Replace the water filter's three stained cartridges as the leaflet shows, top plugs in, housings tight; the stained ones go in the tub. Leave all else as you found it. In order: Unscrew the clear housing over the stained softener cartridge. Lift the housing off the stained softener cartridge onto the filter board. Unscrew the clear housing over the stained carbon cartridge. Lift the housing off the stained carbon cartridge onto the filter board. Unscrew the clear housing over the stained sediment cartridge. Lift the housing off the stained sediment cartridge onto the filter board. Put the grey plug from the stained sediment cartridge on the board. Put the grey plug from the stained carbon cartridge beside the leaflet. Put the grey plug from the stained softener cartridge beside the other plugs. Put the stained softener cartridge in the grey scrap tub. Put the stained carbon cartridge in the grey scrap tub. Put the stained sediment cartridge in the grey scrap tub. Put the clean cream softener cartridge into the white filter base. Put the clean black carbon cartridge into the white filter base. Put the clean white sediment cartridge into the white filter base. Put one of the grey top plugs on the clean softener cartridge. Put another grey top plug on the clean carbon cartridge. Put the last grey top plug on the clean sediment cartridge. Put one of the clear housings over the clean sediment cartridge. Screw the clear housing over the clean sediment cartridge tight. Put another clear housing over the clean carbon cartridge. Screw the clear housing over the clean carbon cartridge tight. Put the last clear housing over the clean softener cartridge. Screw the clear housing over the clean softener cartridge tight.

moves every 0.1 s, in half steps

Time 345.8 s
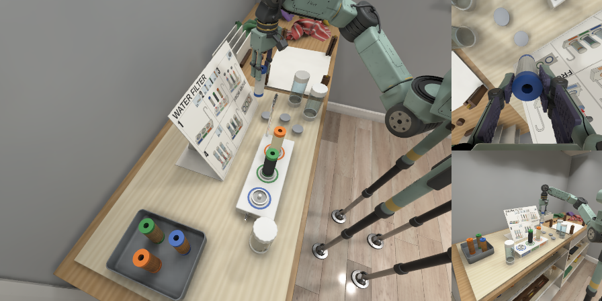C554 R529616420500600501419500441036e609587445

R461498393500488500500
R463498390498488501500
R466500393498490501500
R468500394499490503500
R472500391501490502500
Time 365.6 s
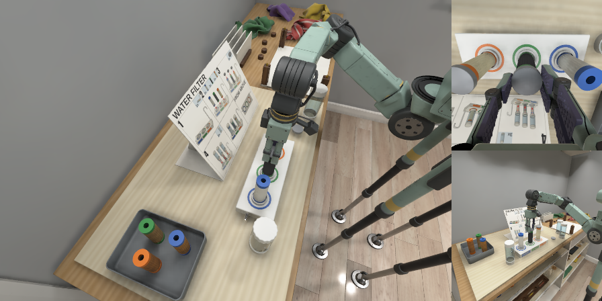C554 R531627343499600500463500407041e579584418

hold
R500502500499500498518
hold
hold
hold
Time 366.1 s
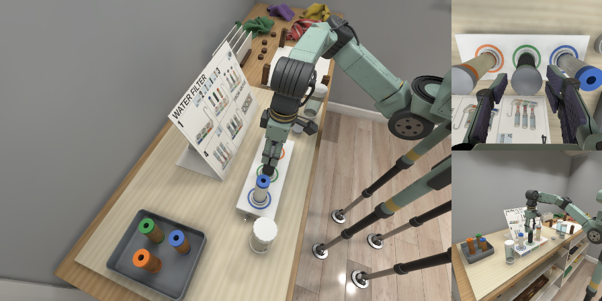C554 R531627343500600500463500407060e579585418

hold
hold
R500488500
R500466500
R510450505
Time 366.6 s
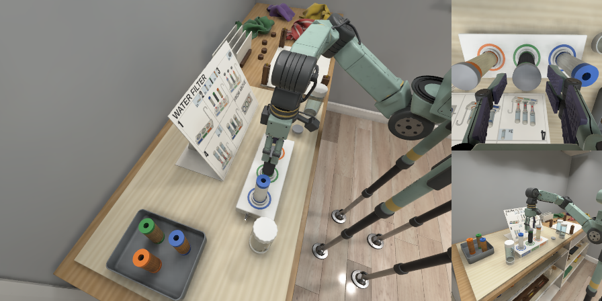C554 R532623343500600500463500407060e579583417

R529448515e512494510
R551464530e518510534
R570488547e535514557
R580512558e549516572
R582532562
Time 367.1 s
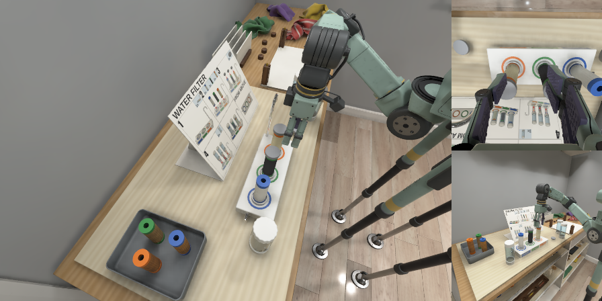C554 R548618354499600500463500407060e587585428

R574550563
R563560564e569526569
R555564570
R546566575
R534568577e570552560
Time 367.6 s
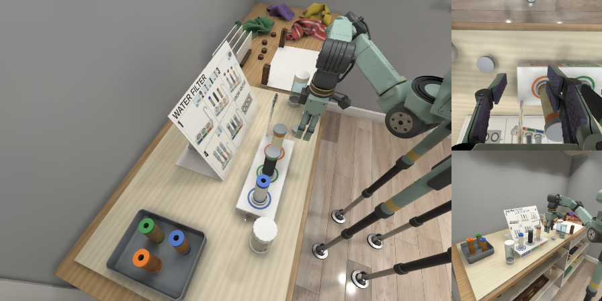C554 R563635372499600500463499407060e604594447

R527568580e578542553
R523564581e582538545
R518564581e591520535
R513556572e579516525
R510542556e555522518
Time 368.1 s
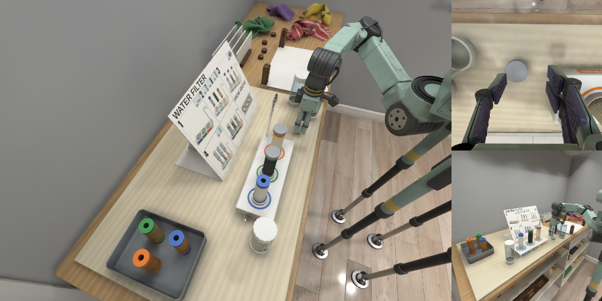C554 R568651393500600500463500407060e627603458

R506526534
hold
hold
hold
R500500500
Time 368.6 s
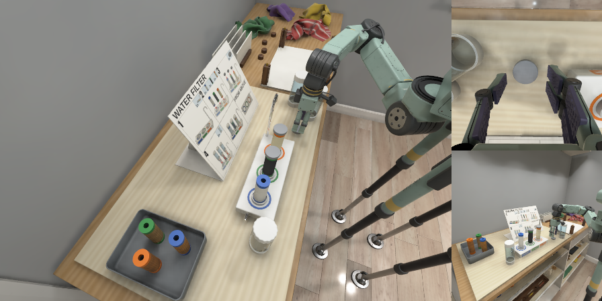C554 R568653395500600500463500407060e630606459

R500504500
R500518500
R501534502
R501540502
R501534502
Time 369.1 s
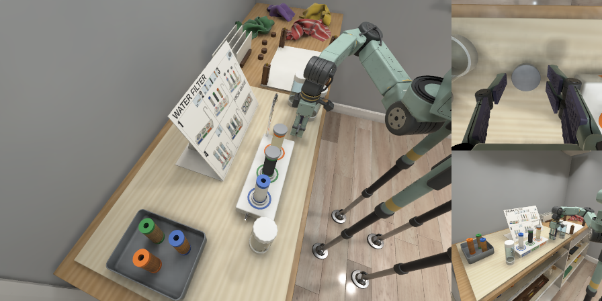C554 R568660396500600500463500407060e631609460

R500522500
hold
R500500500
R500498500500502500474
R500500500
R500500500500500500500
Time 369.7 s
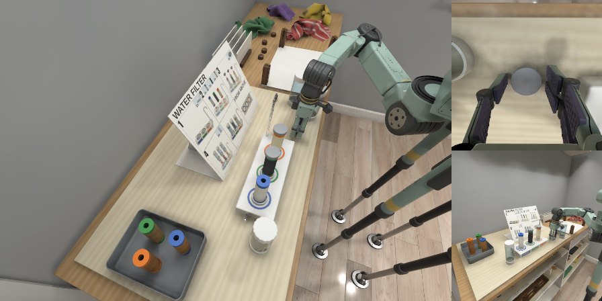C554 R568662396500600500463500407054e631610460

hold
hold
hold
hold
hold
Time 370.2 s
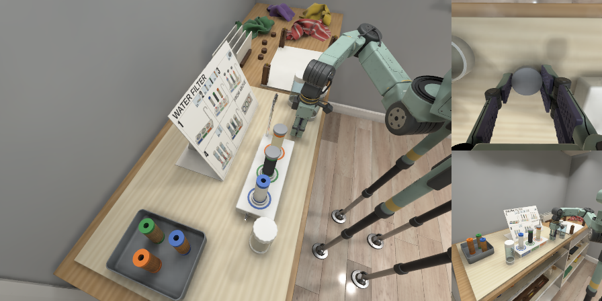C554 R568662396500600500463500407042e631610460

hold
hold
R499478498
R498456494
R494438470
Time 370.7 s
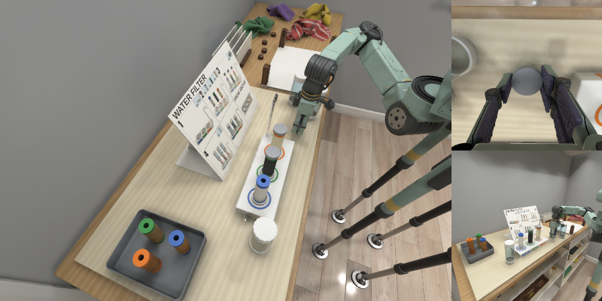C554 R568656395500600500463500407041e630608460

R487430445
R479428423
R476432411
R475440407
R474440403e425438440
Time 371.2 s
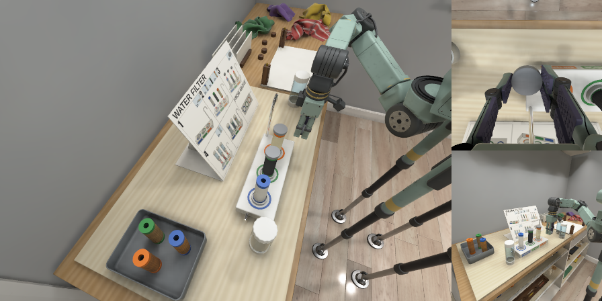C554 R562638373500600500463500407041e612593450

R469442403e425444433
R467446408e412478434
R461448410e413486429
R454448408e422478420
R447452411e420490414
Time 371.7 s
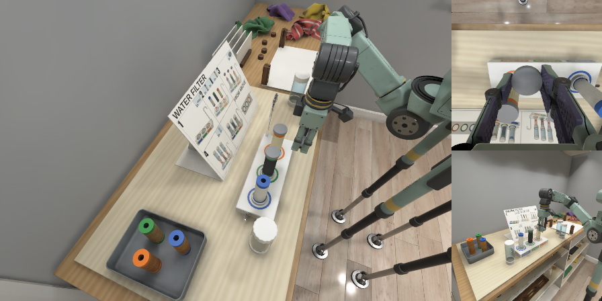C554 R552623348501600500463501407041e590583430

R440458415e427498414
R428468418
R422480424
R415494429
R412504432499500503490
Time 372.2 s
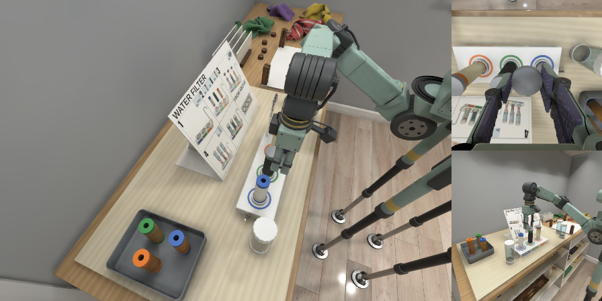C554 R532617327501600500463501407041e573582405

R426512448
R445512466
R472508487
hold
R498502501
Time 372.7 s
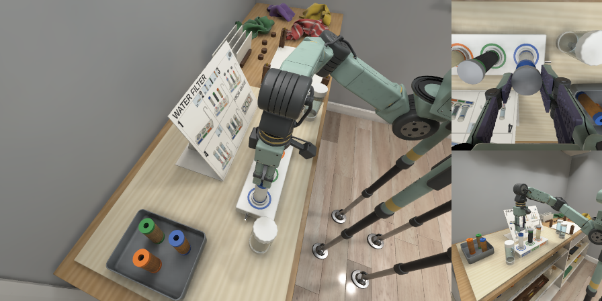C554 R522619321500600500463500407041e568584394

hold
R500502500
R501514502
R499526503
R499532503
R498532501
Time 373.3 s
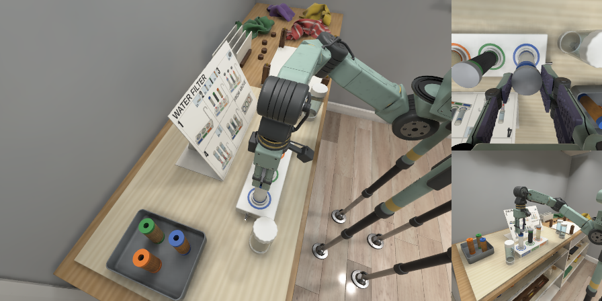C554 R522623321500600500463500407041e567586396

R500526500
R500516500
R500508500
hold
hold
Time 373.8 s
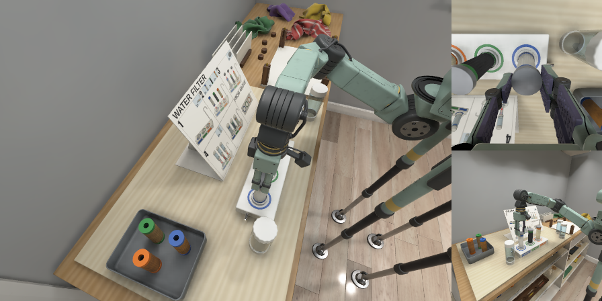C554 R522627321500600500463500407041e567588397

R500502500500500500518
hold
hold
hold
hold
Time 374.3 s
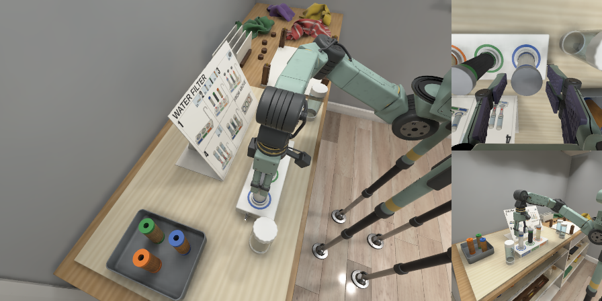C554 R522628321500600500463500407059e567588397

hold
R500488500
R500466500
R500450489500494500513
R499448468500486500500
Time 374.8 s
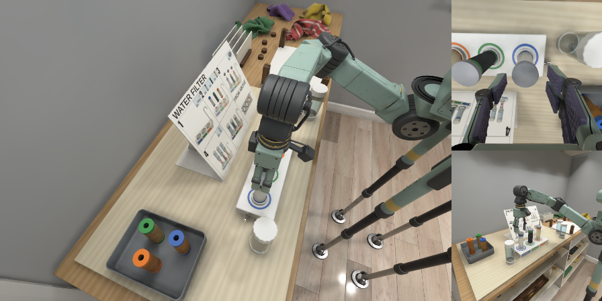C554 R522620319500600500466500406061e567586395

R498462441500476500500
R495482415500466500500
R493504403503462501500
R493520396501460502500
R495526410501468502500
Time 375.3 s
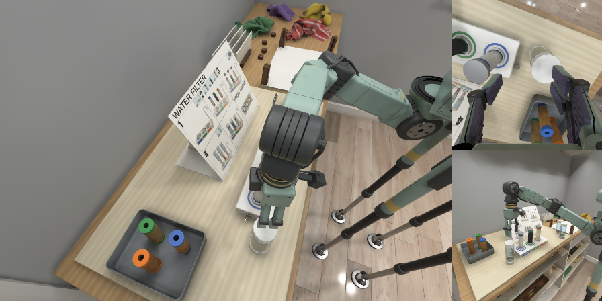C554 R521619296501600500497500400072e564586372

R496524436501480502500
R497516463498490501500
R498508484498496501500
hold
hold
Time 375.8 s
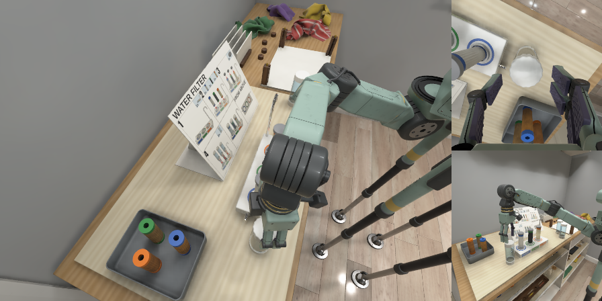C554 R521621289500600500503500400072e563588363

R498526501
R500552500
R500572500
R500574500
R500568500
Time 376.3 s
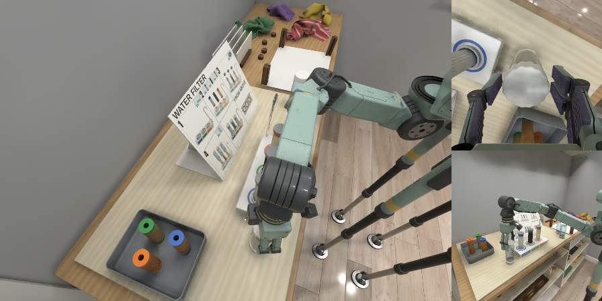C554 R520636289500600500503500400072e561594367

R500554500
R500530500
R500510500
hold
R500500500500500500475
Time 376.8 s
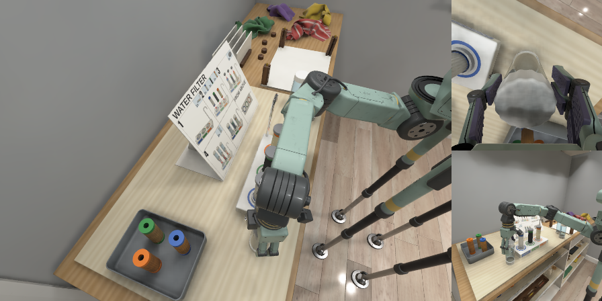C554 R520642289500600500503500400072e559598369

hold
hold
hold
hold
hold
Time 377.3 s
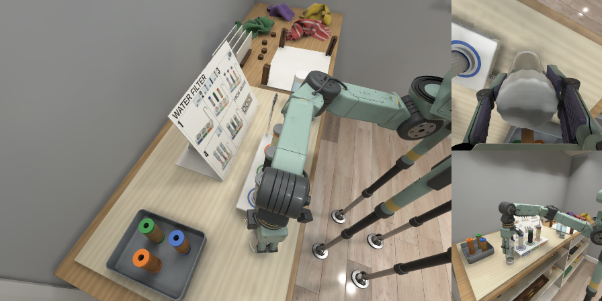C554 R520642289500600500503500400057e559598369

hold
hold
hold
hold
R501478502500498500500
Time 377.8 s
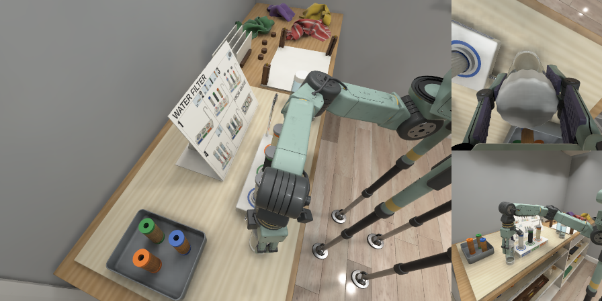C554 R520642289500600500504500400057e559598369

R501454504
R503426509500492500500
R505406519500486500500
R505398526500482500500
R506398530500478500500
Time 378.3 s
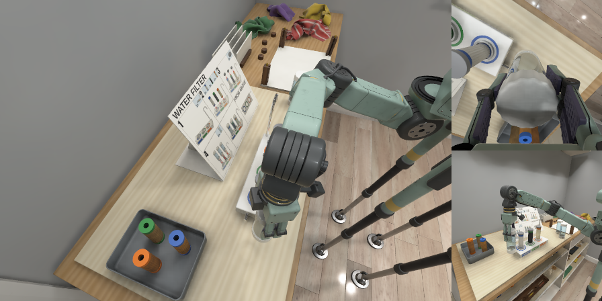C554 R521620294500600500515500401057e563589368

R506396534500474500500
R506400540503474501500
R506414551503476501500
R503430563500478500500e522460532
R499460579500480500500e517472558
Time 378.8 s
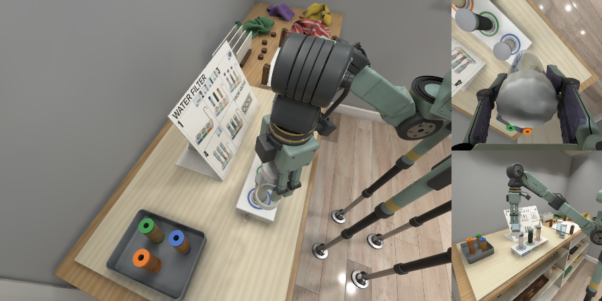C554 R523597307499600499537500407057e568578372

R498490584502484499500e509492573
R498514571502488499500e504506569
R498522547501492497500
R500516523
R500506506500500500500
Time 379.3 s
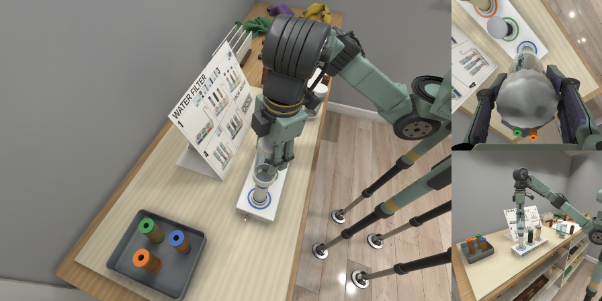C554 R522600321500600500544500410057e569578387

R500500500
hold
hold
hold
R500520500
R502540499
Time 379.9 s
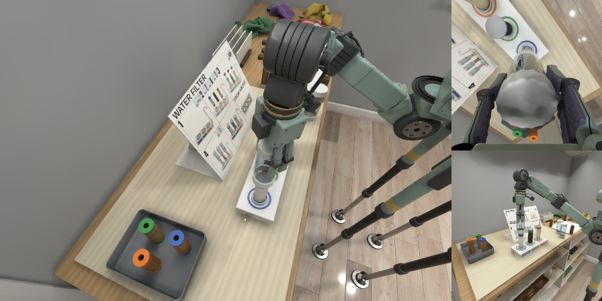C554 R522603321499600500544500410057e569579387

R501558502
R500564500
R500568500
R500568500
R500564500
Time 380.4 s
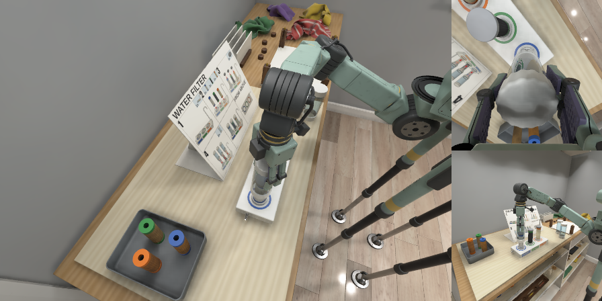C554 R522620321499600500544500410057e566587394

R501560502
R500548500
R500534500
R500522500
R500512500
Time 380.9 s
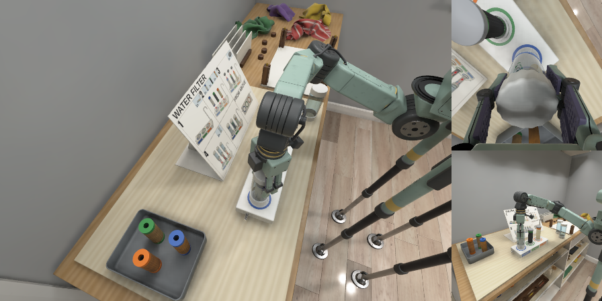C554 R522630321500600500544500410057e565592397

R502506499
hold
hold
R502508499499546498500
R502508499499592498500
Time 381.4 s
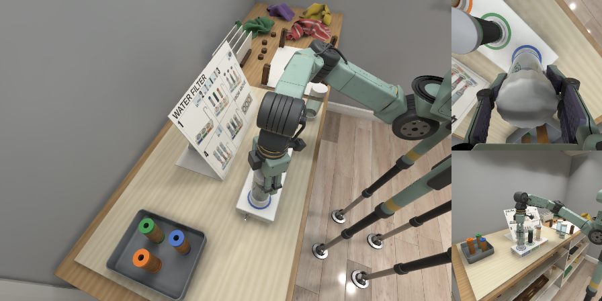C554 R523631321500600500523500403057e565592397

R502506499500614500500
R501502497500614500500
R502502499500614500500e506488500
R502502499500612500500
R500502500500614500500e504492501
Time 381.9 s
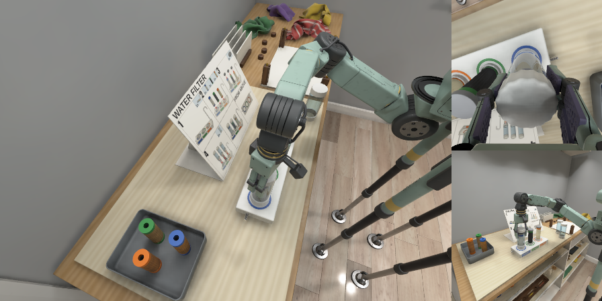C554 R523631321500600500428500431057e568587398

R497502499500614500500e497504499
R497502499500614500500
R499502496500612500500e497504497
R499502496500612500500
R499502496500614500500e497506499
